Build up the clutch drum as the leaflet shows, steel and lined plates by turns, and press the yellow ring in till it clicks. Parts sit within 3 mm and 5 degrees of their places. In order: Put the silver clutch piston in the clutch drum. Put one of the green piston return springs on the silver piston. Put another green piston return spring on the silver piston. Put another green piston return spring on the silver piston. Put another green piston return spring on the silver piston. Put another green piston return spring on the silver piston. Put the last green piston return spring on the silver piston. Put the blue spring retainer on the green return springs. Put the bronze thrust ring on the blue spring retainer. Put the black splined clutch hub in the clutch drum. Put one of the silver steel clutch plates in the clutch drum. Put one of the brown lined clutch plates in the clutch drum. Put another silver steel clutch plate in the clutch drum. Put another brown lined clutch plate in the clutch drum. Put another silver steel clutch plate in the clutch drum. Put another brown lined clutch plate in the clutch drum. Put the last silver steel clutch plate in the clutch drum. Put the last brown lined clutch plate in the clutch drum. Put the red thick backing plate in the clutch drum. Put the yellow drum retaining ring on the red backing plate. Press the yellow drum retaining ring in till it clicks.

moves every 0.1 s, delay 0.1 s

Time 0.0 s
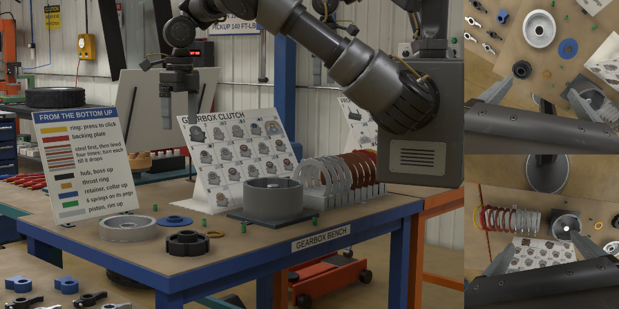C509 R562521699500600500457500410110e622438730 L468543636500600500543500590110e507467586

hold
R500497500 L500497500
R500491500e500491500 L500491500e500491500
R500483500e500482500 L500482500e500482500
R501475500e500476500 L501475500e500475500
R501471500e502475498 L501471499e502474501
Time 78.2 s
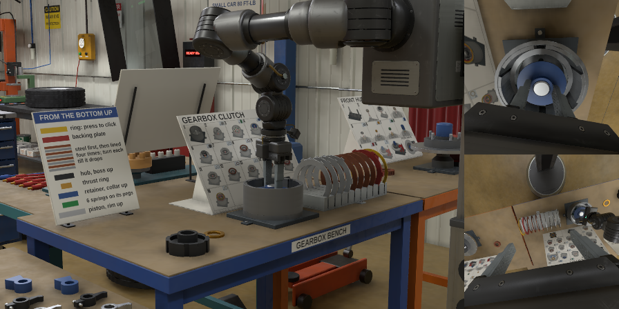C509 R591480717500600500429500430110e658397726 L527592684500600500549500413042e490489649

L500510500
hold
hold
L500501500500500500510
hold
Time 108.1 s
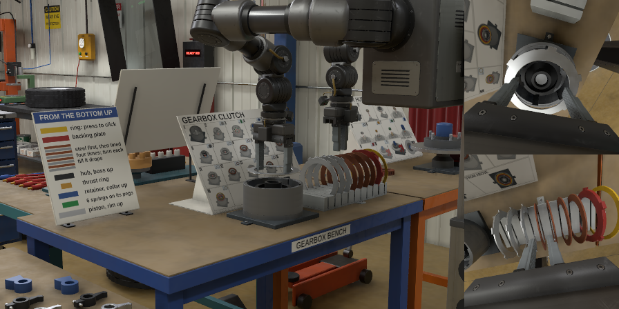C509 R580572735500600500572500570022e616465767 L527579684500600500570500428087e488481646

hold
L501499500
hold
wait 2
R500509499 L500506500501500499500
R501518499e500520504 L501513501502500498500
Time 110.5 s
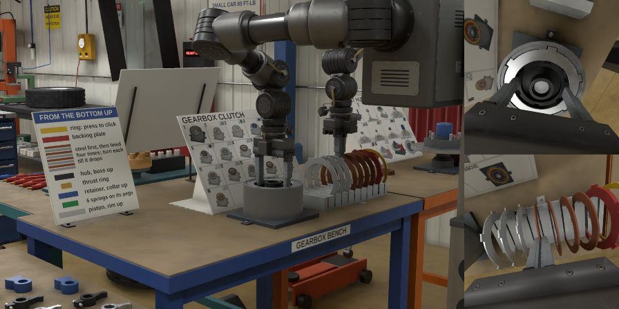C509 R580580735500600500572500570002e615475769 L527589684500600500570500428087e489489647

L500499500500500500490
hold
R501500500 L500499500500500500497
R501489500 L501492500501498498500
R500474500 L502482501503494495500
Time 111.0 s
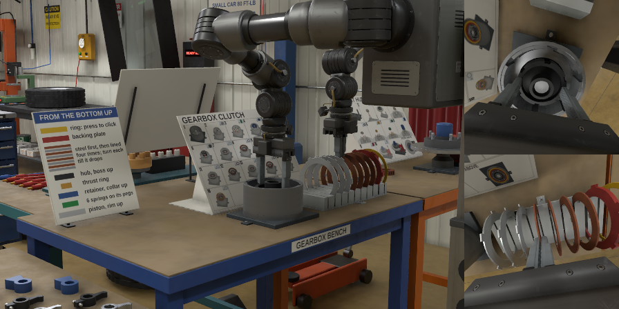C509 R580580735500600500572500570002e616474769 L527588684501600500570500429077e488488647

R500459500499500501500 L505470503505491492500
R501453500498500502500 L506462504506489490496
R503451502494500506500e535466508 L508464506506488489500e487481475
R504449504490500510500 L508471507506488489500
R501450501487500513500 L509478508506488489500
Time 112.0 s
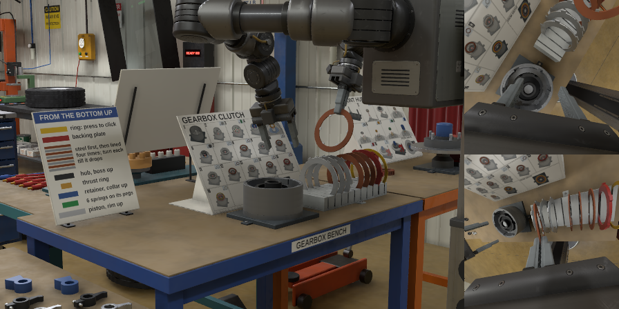C509 R576544731472592473566539564002e647459776 L534562690529593524589484457070e478480627

R471506472485500515500e502532506 L510475510505490491500
R468507470486500515500e495533504 L507481507504492492500
R466508468486500515500e492538503 L505488504503495495500
R465508467486500515500e490542502
R466509466485501515500e487546499 L500499500
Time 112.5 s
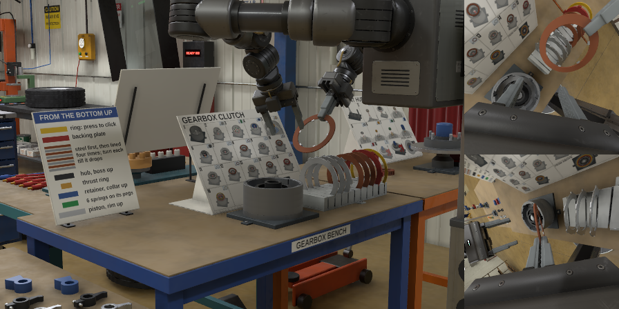C509 R560548715450571451551570550002e647479779 L537552693536587535591475468070e476480621

R466509468486501515500e486544497
R472509472488500513500e487543495
R477506478491500510500e489533495
R486504486494500506500
R494502493
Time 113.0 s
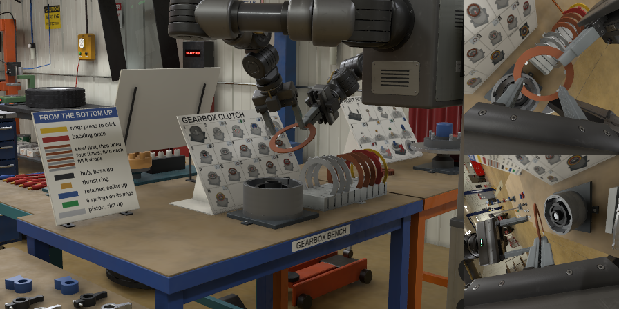C509 R547551704439551440536586535002e641496777 L537552694536587535591475468070e476480621

hold
hold
hold
hold
L502507503
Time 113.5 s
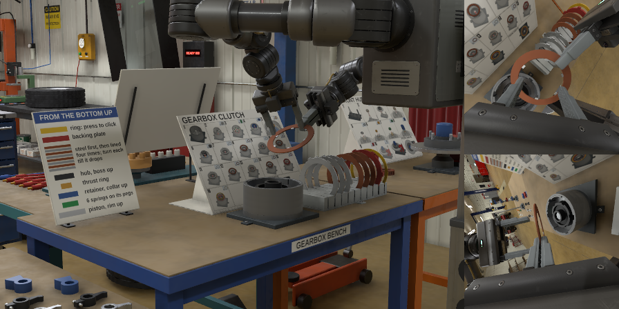C509 R547551703438550439536587535002e640497777 L537552694536587535591475468070e476480621

L504513506
L506516507
L505514506
L504509503
L502504501500500500540
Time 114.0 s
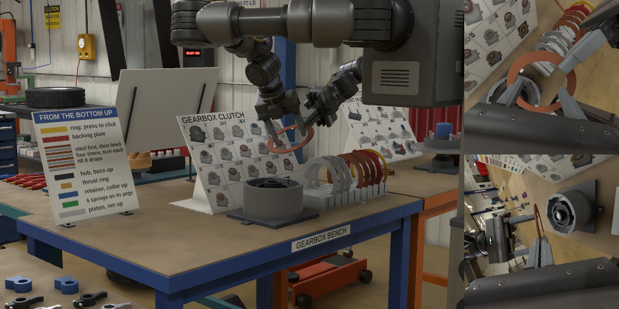C509 R547551703438550439536587535002e640497777 L539558696536587535591475468070e477484624

L501501500
Le500497503
hold
hold
hold
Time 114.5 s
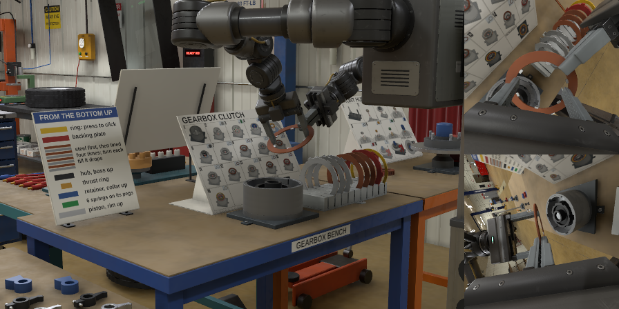C509 R547551703438550439536587535002e640497777 L539559696536587535591475468085e477484625

L500500500
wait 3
R500499500500500500520
R501499500
hold
hold
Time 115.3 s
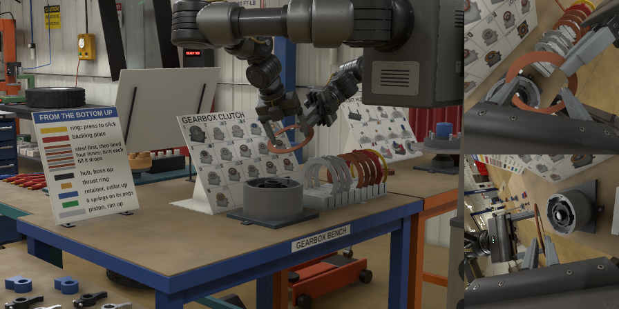C509 R547551703438550439536586535020e640496777 L539559697536586535591475468085e477484625

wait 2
R502499502
R511495510
R519491518 L500500499500501501500
R520495519505500495500 L497503496498504504500
R516503514510500490500 L494507493496508508500
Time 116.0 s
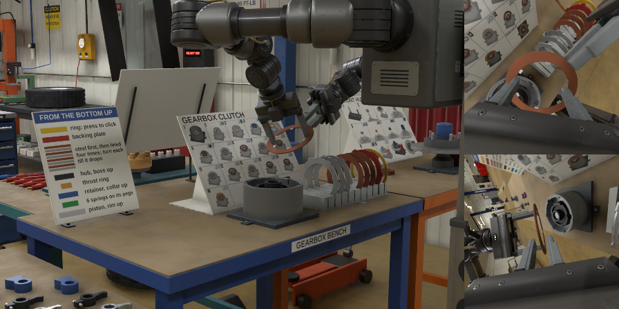C509 R551549708438551440536586535022e648493779 L539559696536587534591476467085e478483626

R510511510514500486500 L490510490494512511500
R508515508514500485500 L487512488493514512500
R508515508514500485500 L486512487493514513500
R509516509514500485500e470472493 L488512488493514513500
R510516509515500485500 L489511488493514513500
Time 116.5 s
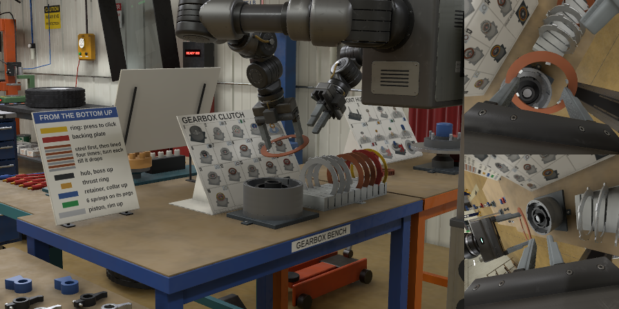C509 R557555713453575454554566552022e637481777 L534564691524595519586488451085e481478634

R509516508515500485500 L489511489492514513500
R507516506515500485500 L490509490493514513500
R505517505515500485500 L492509492493514513500
R504517505514500485500 L493510493494511511500e513493522
R504517505514500485500 L493514493495508508500
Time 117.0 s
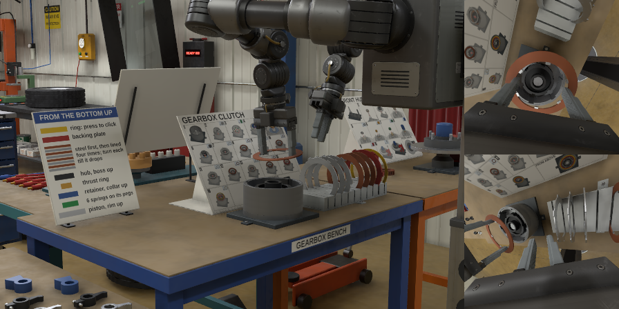C509 R560562716472592472566540564022e623472772 L529569687507600505575498434085e486476643

R505517504514500485500 L494520493
R504516503514500485500 L495526494499502502500
R502513502513500487500 L496520496
R502510502510500490500 L498510499
R502506501506500494500
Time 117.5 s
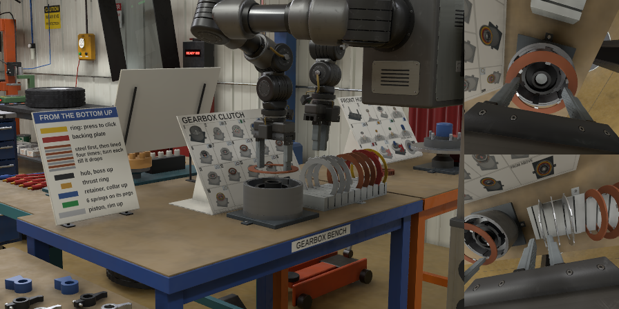C509 R562570718495600495572507569022e602469759 L527578684500600500569500428085e488480647

hold
hold
hold
R500500500
hold
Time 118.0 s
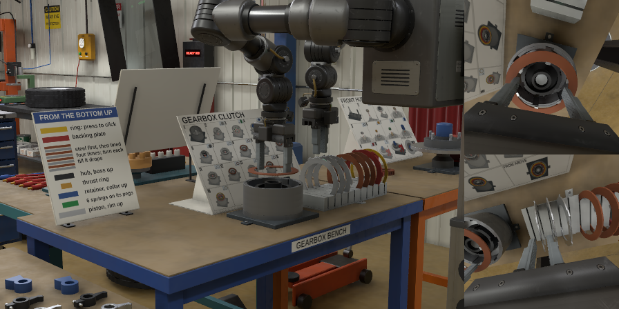C509 R562572718500600500572500569022e598469755 L527579684500600500570500428085e488481647

hold
hold
hold
hold
hold
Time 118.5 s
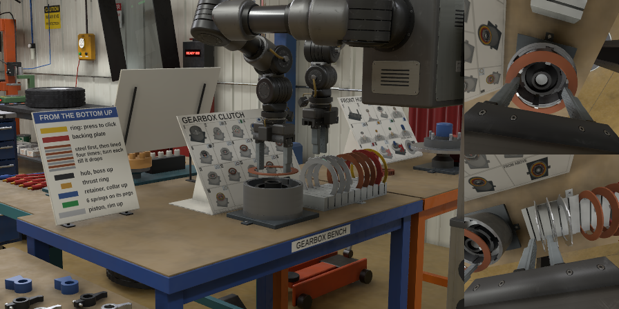C509 R562572718500600500572500570022e598469755 L527579684500600500570500428085e488481647

R500501500 L500501500
R501509499 L501507500
R501517499 L501514500500499500500
R501521500e495514497 L501518500
R500518500500500500478 L500518500
R500511500 L500513500
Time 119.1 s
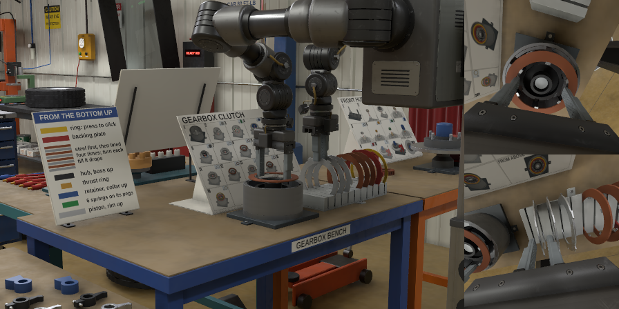C509 R563578718501600500572500570022e597473755 L527584684500600500570500429085e489484648

R500504499 L500507500
L501504500
L501503500
R501500500 L500503500
L500502500
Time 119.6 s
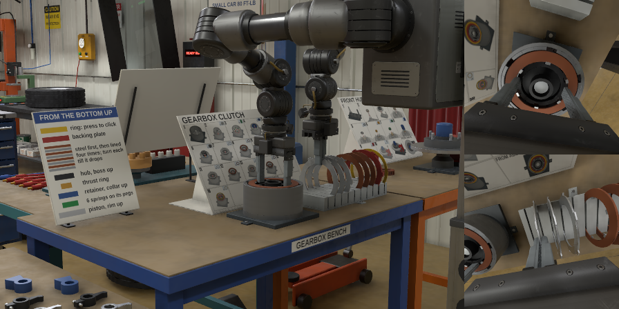C509 R563580718500600500572500570002e596475755 L527588684500600500570500429085e489488648

hold
L501501499
hold
hold
hold
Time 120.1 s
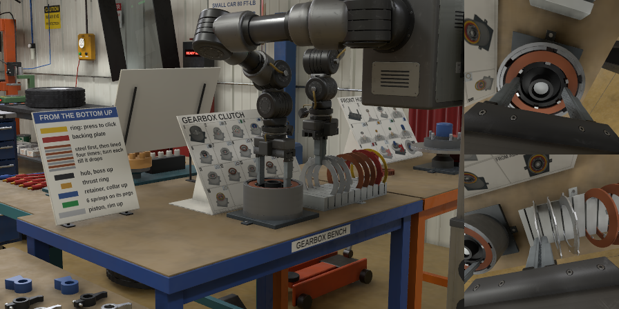C509 R563580718500600500572500570002e596475755 L527589684500600500570500429085e489489648

hold
hold
L500499500500500500490
L500499500500500500490
L500500500500500500490
L500500500500500500495
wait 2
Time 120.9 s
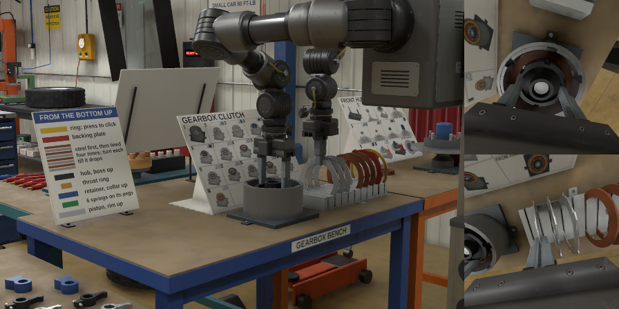C509 R563580718500600500572500570002e596475755 L527589684500600500570500429070e489489648

R500495500 L501496500501499499500
R500481500 L502486501502496496500e494488492
R500467500500500501500 L503475502504493493500
R501458501499500502500 L505465504505490491500
R503458501497500504500 L508463505506488490504
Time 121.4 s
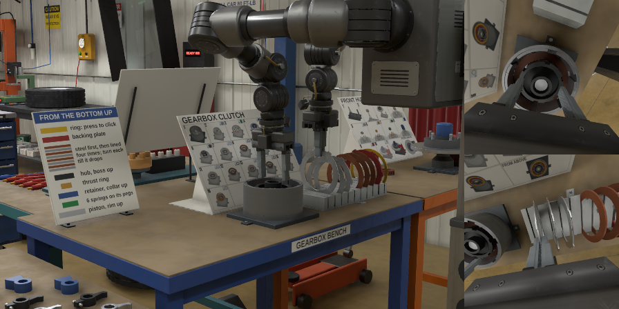C509 R563570718499600499572501570002e599467756 L528580685508600505576497435070e485483642

R504461503492500508500 L508467507506488489500
R504465504488500512500 L508475507506488489500
R503468504486500514500 L507479508506488489500
R500471501486500514500e551498527 L509479508506488489500
R496478496486500514500e544506522 L509475509506489489500
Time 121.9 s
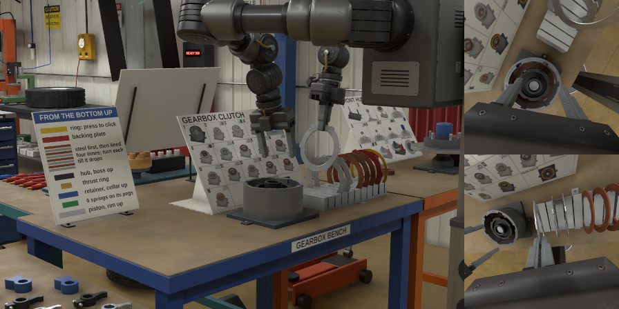C509 R564553720480596481569527567002e621461769 L532567688523596518587489451074e480480630

R493486491486500514500e538516519 L510472509506489489500
R490494490486500514500e534526518 L510470510506488489500
R488498489486500515500e528531514 L509473510506489489500
R485501486486500515500 L508478509505491491500
R483502483486500515500 L506485506504494494500
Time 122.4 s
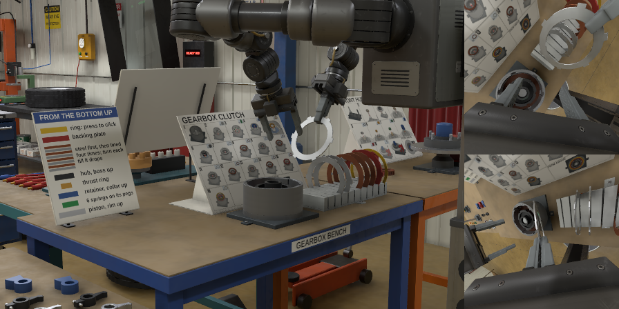C509 R560549715461584462560554558002e634469775 L536555693533589531591478465074e477479624

R481502481485500515500 L504491502502497497500
R481503481485500515500
R481503482486500514500
R482503483487500513500
R485503486489500511500
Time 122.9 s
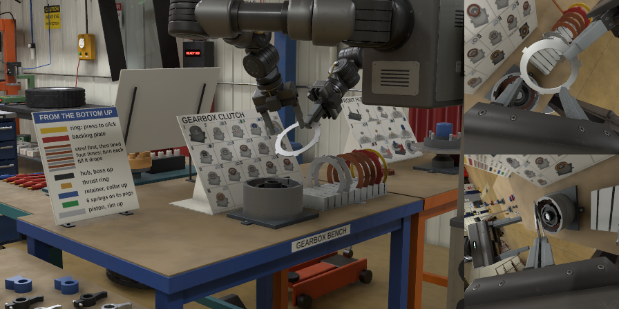C509 R551551707444561444544579542002e640488778 L537552694536587535591475468074e476479621

R489502489492500509500
hold
hold
L500500500
R500500500
hold
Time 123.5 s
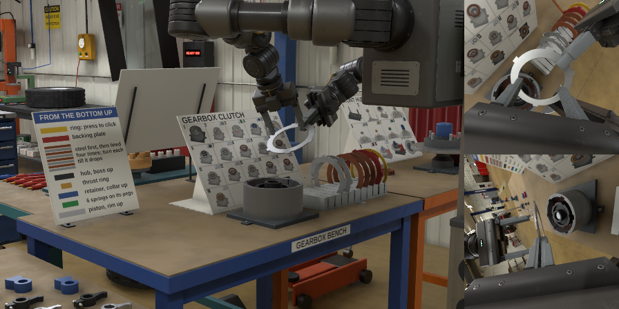C509 R547551703438550439536587535002e641498777 L537552694536587535591475468074e476479621

hold
hold
L503507502
L506513505
L507517507
L506514506
